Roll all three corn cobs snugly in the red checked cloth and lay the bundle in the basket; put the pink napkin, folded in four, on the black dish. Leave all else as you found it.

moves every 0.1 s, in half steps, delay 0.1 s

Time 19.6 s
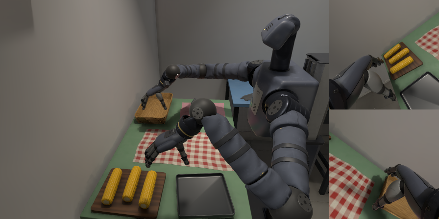C529 R476641514500600500401500516096t515488623i521606624m504606625r487607622l472604602e546615574 L492625390500600500599500484096t515512623i521394624m504394625r487393622l472396602e564622341

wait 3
Re502496502 Le506494497
R500502500e502492502 L500502500e510488497
Re504490502 Le514486497
Re504488502 Le514484499
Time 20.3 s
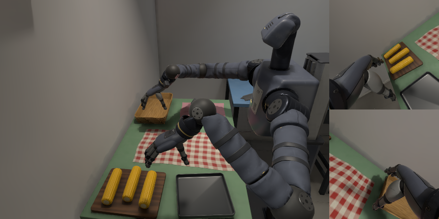C529 R475641514500600500401500516096t515488623i521606624m504606625r487607622l472604602e546613574 L492625390500600500599500485096t515512623i521394624m504394625r487393622l472396602e566620341

Re504486502 Le514484499
Re506486501 Le514484499
Re506482501 Le514482501
Re506480501 Le516480500
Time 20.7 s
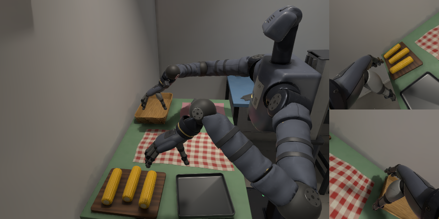C529 R475641514500600500401500516096t515488623i521606624m504606625r487607622l472604602e547611574 L492625390500600500599500484096t515512623i521394624m504394625r487393622l472396602e568617340

Re506480501 Le516482500
Re506480501 Le514482503
Re506480501 Le514482503
Re506480499 Le515482505
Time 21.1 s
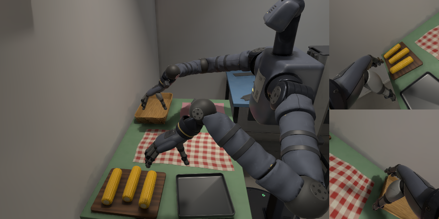C529 R476641514500600500401500516096t515488623i521606624m504606625r487607622l472604602e548606574 L492625390500600500599500484096t515512623i521394624m504394625r487393622l472396602e572613341

Re506478499 Le515482505
Re506478499 Le515482505
Re506480499 Le515482505
Re506480497 Le515482505
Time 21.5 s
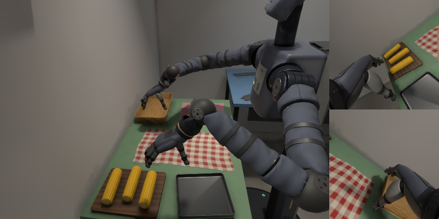C529 R475641514500600500401500516096t515488623i521606624m504606625r487607622l472604602e550601574 L492625390500600500599500484096t515512623i521394624m504394625r487393622l472396602e575609342

Re506478497 Le513480505
Re506478497 Le513480507
Re506478497 Le515478507
Re506478497 L500498500e513478507
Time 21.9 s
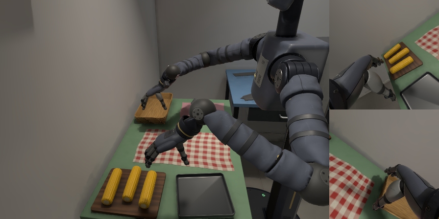C529 R475641514500600500401500516096t515488623i521606624m504606625r487607622l472604602e551597574 L492625390500600500599500485096t515512623i521394624m504394625r487393622l472396602e578604343

Re504482498 Le511482505
R500498500e504486498 Le508488503
Re502490500
hold
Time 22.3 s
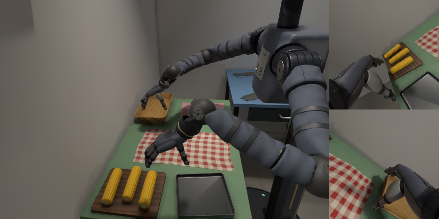C529 R476641514500600500401500516096t515488623i521606624m504606625r487607622l472604602e552593573 L492625390500600500599500484096t515512623i521394624m504394625r487393622l472396602e580600344

Re502496500 Le502494500
hold
hold
hold
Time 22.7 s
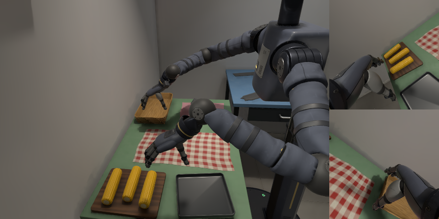C529 R475641514500600500401500516096t515488623i521606624m504606625r487607622l472604602e552591573 L492625390500600500599500484096t515512623i521394624m504394625r487393622l472396602e581599344

hold
L475512509500498502500t500494501i500506501m500507500r500507500l500505503
L446528520501498506500t500489501i500512501m500512500r500512500l500509505
L420542528501498508500t500488501i500513501m500512500r500512500l500509504
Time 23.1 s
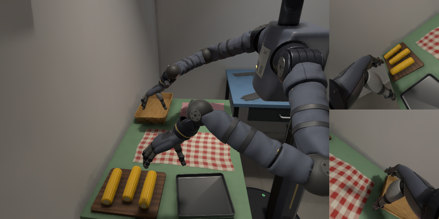C529 R476641514500600500401500516096t515488623i521606624m504606625r487607622l472604602e552592573 L488627391499600500599501485095t515509624i521399625m504398625r488397622l472398604e579600345

L403552534501498508500t500487500i500512500m500512500r500512500l501510504
L395556537501496508500t500488500i500511500m500512500r500512500l501508503
L395556539501496510500t500496500i500502500m500501500r500506500
L397556539501496512500t500485500i500507500m500504500r500505500l500506501
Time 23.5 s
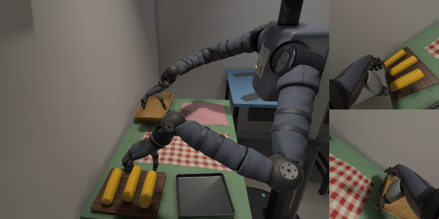C529 R475641514500600500401500516096t515488623i521606624m504606625r487607622l472604602e552591573 L464640399493600501599507488063t515492624i521415626m504413625r488414622l473411609e561612361

L397556539501496512500t500498500i500501500m500501500l500504500
L399554537501498510500t501487499i500507499m500506499
L405552534501498510500t500503500i500500499m500503500
L428546528501496510500
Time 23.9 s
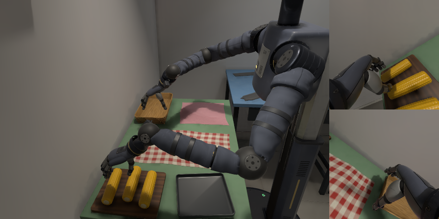C529 R475641514500600500401500516096t515488623i521606624m504606625r487607622l472604602e552591573 L442652407487599502599513490050t516483624i521419625m504417625r488416622l473415609e547616377

L455536517501496508500i500498500
L481518506501498506500
hold
hold
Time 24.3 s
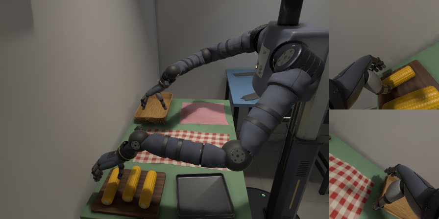C529 R475641514500600500401500516096t515488623i521606624m504606625r487607622l472604602e552591573 L435657409483599502598517491056t515488625i521417625m504417625r488416622l473415609e544616383

L500500500
L500504500
L500518500500502500500
L500536500500504502500
